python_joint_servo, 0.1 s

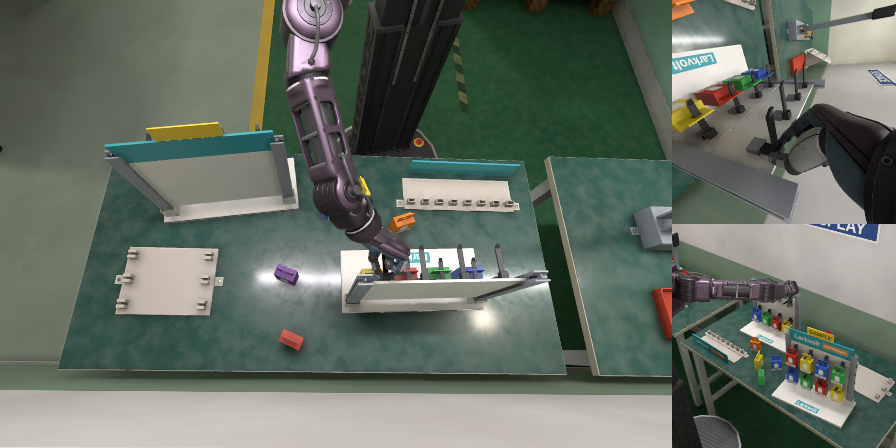R joints 72 48 -99 54 -30 32 47, 641 -300 283, 65 -11 -75, 12 99 -4, 4, tips 15 28 104, 14 50 105, 5 38 53, -9 36 47, -18 35 43. Torso joints 823. Base. Camera 746 -446 920, -33 11 -94, 20 98 4
arm.servo_j([1.257, 0.841, -1.726, 0.949, -0.528, 0.553, 0.828])
arm.gripper.move(0.004)
arm.move_thumb(0.015, 0.028, 0.104)
arm.move_index(0.014, 0.050, 0.105)
arm.move_middle(0.005, 0.038, 0.053)
arm.move_ring(-0.009, 0.036, 0.047)
arm.move_little(-0.018, 0.035, 0.043)
torso.move(0.823)
base.move(0.000, 0.000, 0.000)

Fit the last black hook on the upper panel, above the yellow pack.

arm.servo_j([1.238, 0.832, -1.713, 0.931, -0.520, 0.555, 0.809])
arm.gripper.move(0.000)
arm.move_thumb(0.015, 0.050, 0.095)
arm.move_index(0.017, 0.028, 0.095)
arm.move_middle(0.005, 0.037, 0.053)
arm.move_ring(-0.009, 0.037, 0.047)
